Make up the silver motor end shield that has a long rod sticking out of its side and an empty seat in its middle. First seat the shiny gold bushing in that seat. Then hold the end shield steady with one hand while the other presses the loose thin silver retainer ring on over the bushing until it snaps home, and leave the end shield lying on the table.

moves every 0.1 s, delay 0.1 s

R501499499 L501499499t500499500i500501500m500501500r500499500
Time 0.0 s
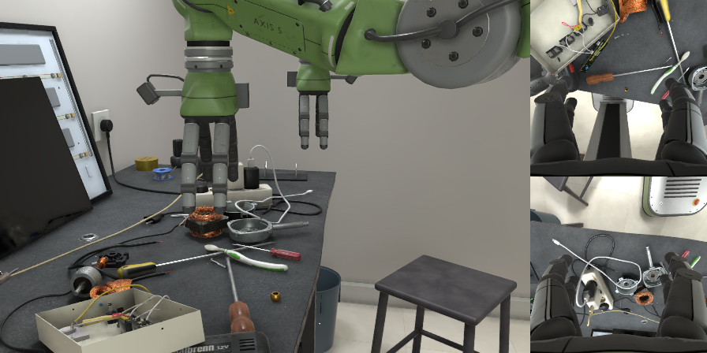C513 R526541507500600500496500400126t518426647i518574647m482574647r482426647e575495449 L484541409500600500504500600127t518574647i518426647m482426647r482574647e546495365

R492498497501496501500t500506500i500494500m500494500r500506500 L506504501501501503500t500494500i500506500m500506500r500494500
R479496494501491502500t500512500i500489500m500489500r500511500 L513511503502503507500t500488500i500512500m500512500r500488500
R465494490502484503500t500511500i500489500m500489500r500511500 L518517504503505511500t500489500i500512500m500512500r500488500
R455494488503478504500t500509499i500490499m500490499r500511499 L520518505503506514500t500491500i500511500m500511500r500489500
R451493487504474504500t500506500i500489500m500489500r500511500 L520518505503506516500t500494500i500511500m500511500r500489500
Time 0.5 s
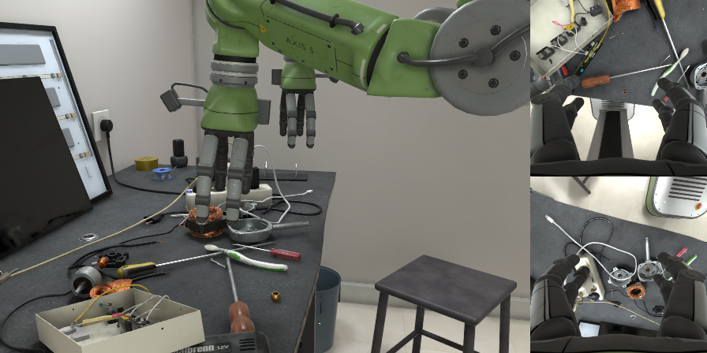C513 R512540504496600502518503402106t518439647i518561647m482561647r482439647e570495451 L490548411485599504511498599106t518561647i518440647m482440647r482560647e557503360

R451493487505473505500t500505500i500489500m500489500r500511500 L519517505503506516500t500495500i500511500m500511500r500489500
R453493487506472505500t500506500i500488500m500488500r500512500 L519518506503506516500t500495500i500511500m500511500r500489500
R455493488506472505500t500507500i500489500m500489500r500511500 L519518506502506515500t500493500i500511500m500511500r500489500
R457493488506472504500t500508500i500489500m500489500r500511500 L520517505502506514500t500492500i500511500m500511500r500489500
R458493489507472504500t500508500i500488500m500488500r500512500 L518515505502505512500t500491500i500511500m500511500r500488500
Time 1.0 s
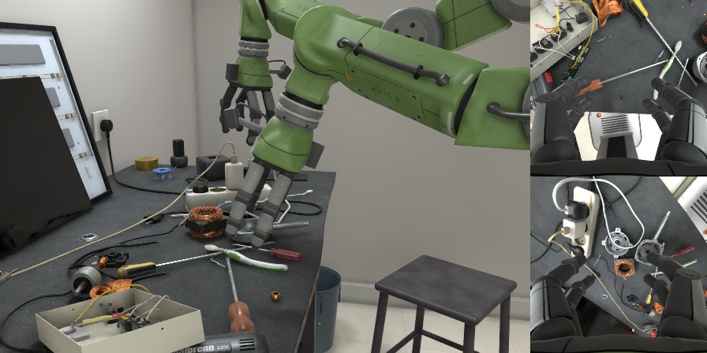C513 R487537497487599508563514424079t518449647i518544647m482544647r482456647e560494454 L500557415459591510522499598079t518551647i518456647m482456647r482544647e573511348

R459494489508472504500t500508500i500488500m500488500r500512500 L512511503501503508500t500491500i500512500m500512500r500488500
R460494490508472503500t500509500i500488500m500488500r500512500 L506505501t500491500i500512500m500512500r500488500
R460494490509473503500t500509500i500489500m500489500r500511500 Lt500492500i500512500m500512500r500488500
R461494490510473503500t500511500i500495500m500495500r500505500 Lt500490500i500511500m500511500r500493500
R461494489510472502500t500512500i500496500m500496500r500504500 Lt500488500i500506500m500506500r500494500
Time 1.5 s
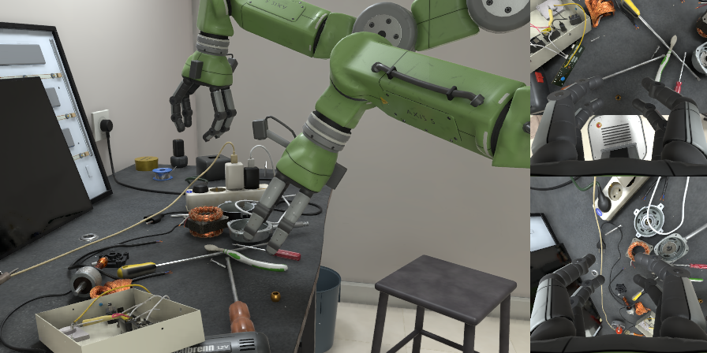C513 R465534492477596514591526467049t518463647i518528647m482528647r482472647e549492455 L502560416453587512525500597048t518537647i518473647m482473647r482527647e575512345

R461494490510473502500t500505500 Lt500488500i500504500m500504500r500496500
R461494490511473502500t500503499i500492498m500492498r500508498 Lt500498499i500504499m500504499r500496499
R461494490512473501500t500503500i500499500m500499500r500501500 Lt500496499i500509498m500509498r500491498
R460494489512473501500i500497499m500497499r500503499e476489498 Lt500496500i500500499m500500499r500499500
R459494489512474501500t500507499i500493498m500493498r500506498e475488498 Lt500497500i500502500m500502500r500498500
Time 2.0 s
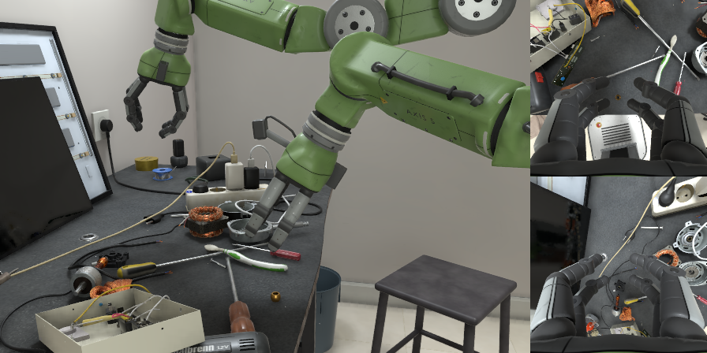C513 R443531487468593519594528519036t518472647i518524646m482524646r482476646e536488454 L502560416453588512525500597029t518526646i518481646m482481646r482519646e575512345

R459494489513474500500t500501500i500501500m500501500r500499500e475488497 Lt500494498i500505498m500505498r500494498
R458494489514474500500t500501500i500504501m500504501r500496501e473487497 Lt500498500i500497501m500497501r500502500
R455493489514474500500
R453493489514475500500
R451492488514476499500 Lr500503501
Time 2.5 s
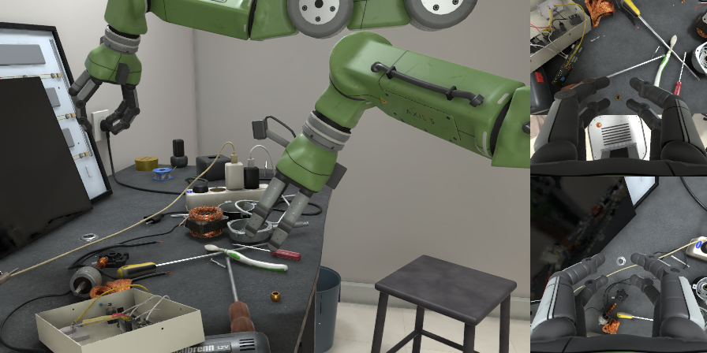C513 R419528481459588524574516565036t518474646i518526646m482526646r482474646e521479453 L502560416453588512525500597029t518523646i518478647m482478647r482521646e575512345

R450493487514477499500
R456493489512481500500
R466494491509486500500
R480495495506491500500
R493497498
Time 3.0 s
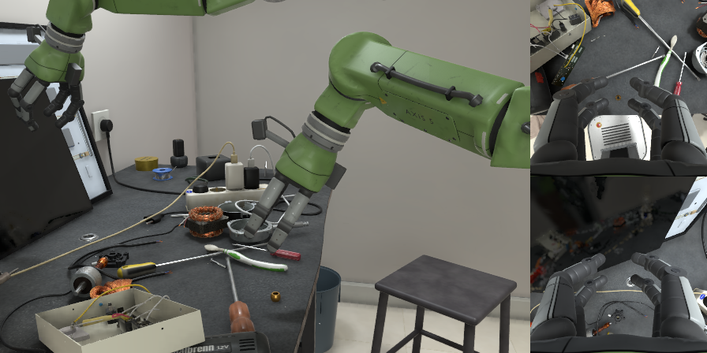C513 R398526476454584527551500586036t518474646i518526647m482526647r482474647e504465450 L502560416453588512525500597030t518523647i518477647m482477647r482523647e575512345

hold
hold
hold
hold
hold
R502497499
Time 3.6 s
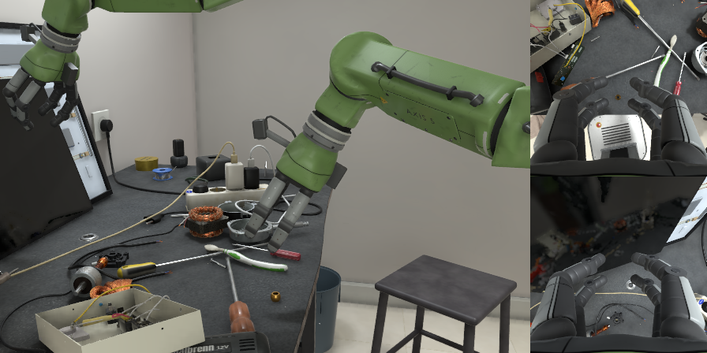C513 R398526476453584527550500586036t518474646i518526647m482526647r482474647e504465450 L502560416453588512525500597030t518523647i518477647m482477647r482523647e575512345

R503497499
hold
hold
hold
R502500499 L501501499
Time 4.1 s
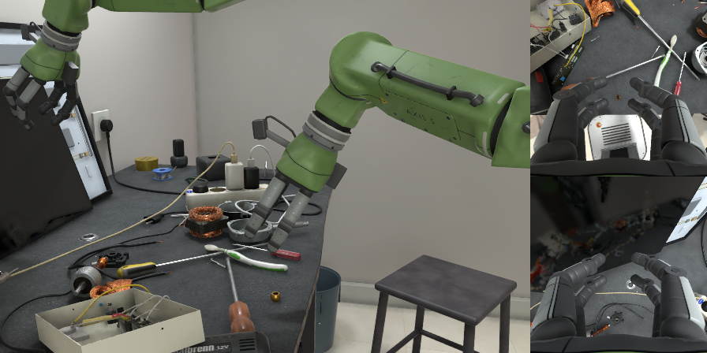C513 R398525476453584527551500586036t518474646i518526647m482526647r482474647e505465450 L502560416453588512525500597030t518523647i518477647m482477647r482523647e575512345

R502505499e499508500 L501505499e500506500
R502513499e499517500 L501513499e500514500
R502521499e499522500 L500521500e500521500
R501523500e499522500 L500525500e500523500
R501524500e498522500 L501525500e500524500
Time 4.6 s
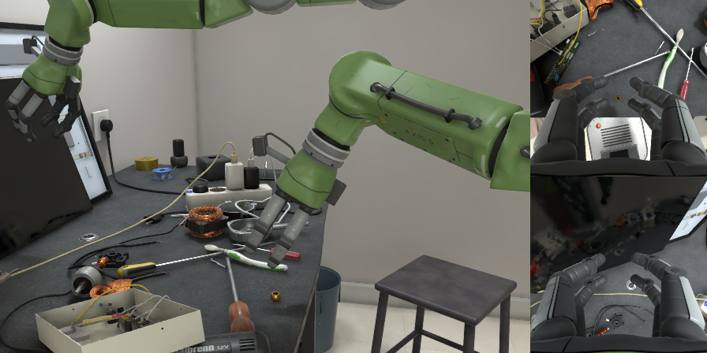C513 R398534476453584527550500586036t518474646i518526647m482526647r482474647e505474450 L502568416453588512525500597030t518523647i518477647m482477647r482523647e575520345

R501520500e499522500 L501521499e500523500
R501514499e499517500 L501514499e500519500
hold
R502499499
hold
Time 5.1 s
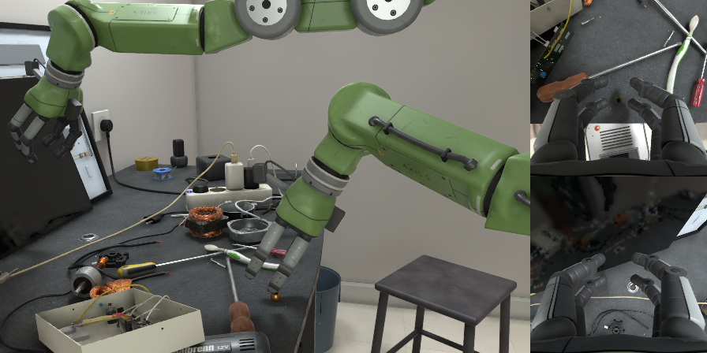C513 R398540476453584527550500586036t518474646i518526647m482526647r482474647e505481450 L502574416453587512525500597030t518523647i518477647m482477647r482523647e575527345

hold
hold
L500505500
L500510500
L500512500501500500500
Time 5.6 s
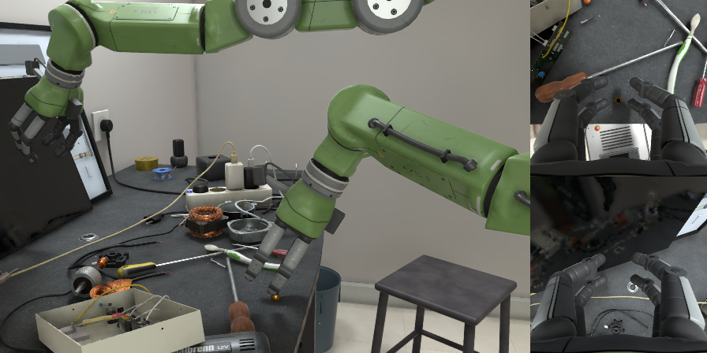C513 R398541476453584527551500586036t518474646i518526647m482526647r482474647e505481450 L502577416453588512525500597030t518523647i518477647m482477647r482523647e575528345

L500511500
L501509499
L501506500t500497500i500503500m500503500r500497500
L501503500t500492500i500509500m500509500r500492500
L501503499t500488500i500512500m500512500r500488500
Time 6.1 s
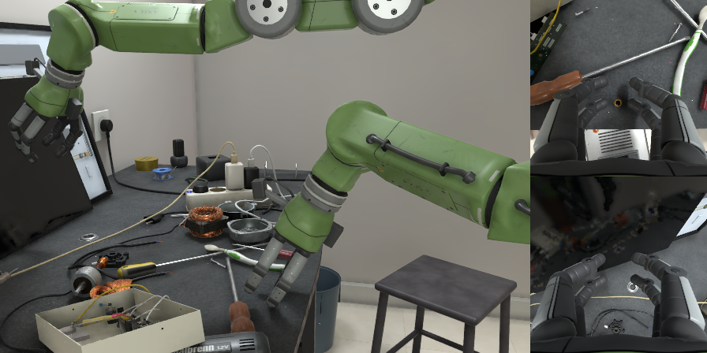C513 R398540476453584527551500586036t518474646i518526647m482526647r482474647e505481450 L502580416453587512525500597024t518520647i518480647m482478647r482520647e575528345

L501504499t500495500i500505500m500507500r500495500
L501504500500500500500t500496499i500507498m500508498r500493498
Lt500493497i500511496m500512496r500489496
hold
hold
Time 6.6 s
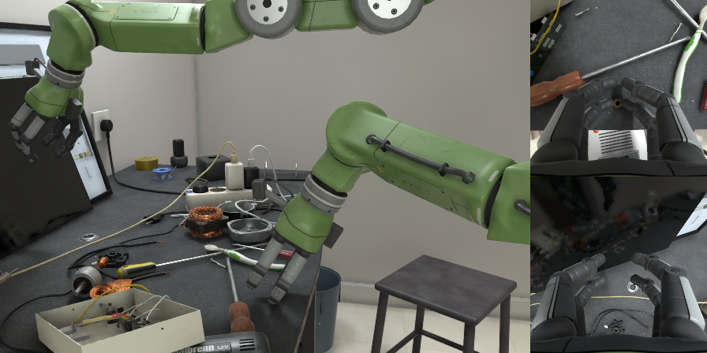C513 R398540476453584527551500586036t518474646i518526647m482526647r482474647e505481450 L502581416453587512525500597000t518508644i518494644m482486646r482512646e575528345

L502496499
L501488500t500502501i500498501m500504499r500496499
L499477511m500504499
L498472523
L497477535t500497499i500503498m500508497r500492497
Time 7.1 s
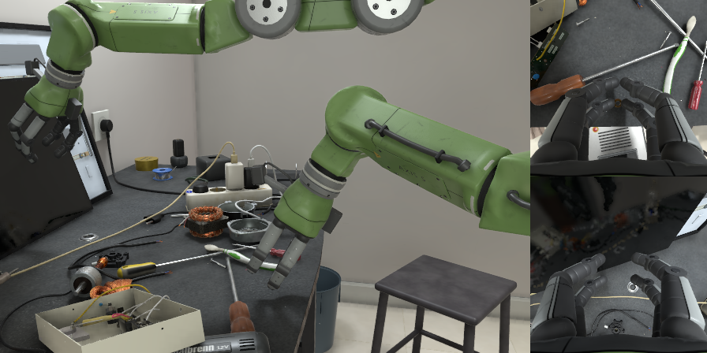C513 R398540476453584527551500586036t518474646i518526647m482526647r482474647e505481450 L501573421453587512525500597000t518509645i518493645m482487646r482512646e573527349

L495486543i500504498m500509497r500491497
L495493548
L495497548
L495498548t500502501i500498501m500503499r500497499
L496498548
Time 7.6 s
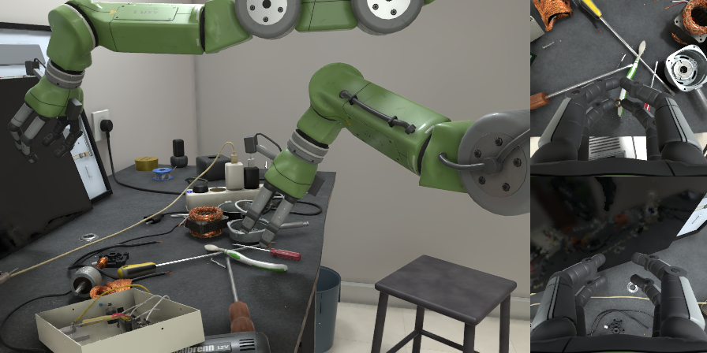C513 R398541476453584527551500586036t518474646i518526647m482526647r482474647e505481450 L498569446453587512524500597000t518508645i518494644m482487646r482512646e563523370

L496498548
L495498547t500497499i500503499m500508497r500492497
L495499546t500496498i500504498m500509497r500491496
L495500544t500497498i500504498
L497504534m500508497
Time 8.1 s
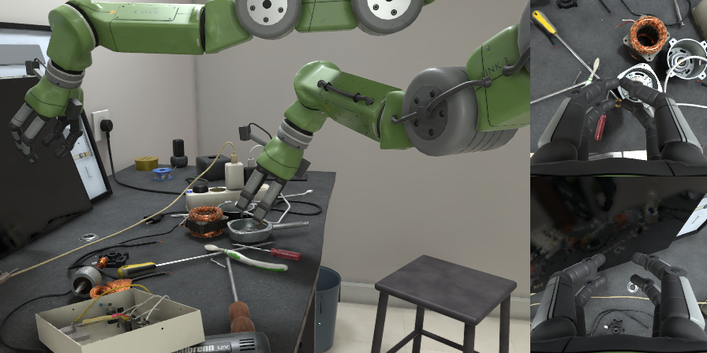C513 R398541476453584527551500586036t518474646i518526647m482526647r482474647e505481450 L494569471453587511524501597000t518508645i518494644m482488646r482511646e555512393

L499506522t500502501i500498501m500503499r500497499
L500505510
hold
Lt500497499i500503499m500508497r500492497
Li500504498r500491496
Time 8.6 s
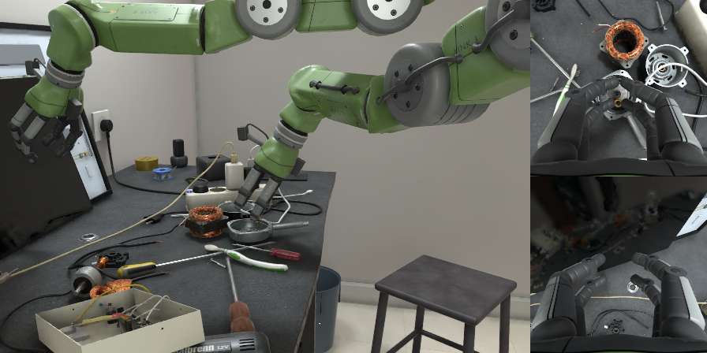C513 R398541476453584527551500586036t518474646i518526647m482526647r482474647e505481450 L494571477453587512525500597000t518509645i518493645m482487646r482512646e553508399

Li500504498
Lt500498499
L501499498t500502500i500498501m500503499r500497499
hold
hold
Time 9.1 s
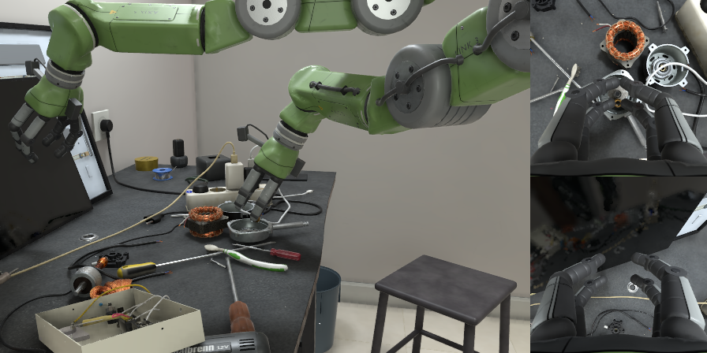C513 R398541476453584527551500586036t518474646i518526647m482526647r482474647e505481450 L494571477453587512525500597000t518509645i518493645m482487646r482512646e553509398

Lt500497499i500503499m500508497r500492497
Li500504498r500491496
Li500504498
L499501500
L496505500t500502501i500498501m500503499r500497499
